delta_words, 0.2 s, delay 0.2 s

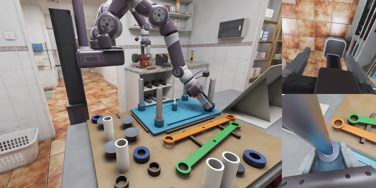R 336 271 618, 61 73 -32, -46 0 -89, 56. L 37 55 1195, 0 100 0, 43 0 -90, 94. Base. Camera 1192, -1 32 95, 100 2 0

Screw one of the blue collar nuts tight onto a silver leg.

R right 1 away 1 tipaway 0 close 40 L right 0 B500500500
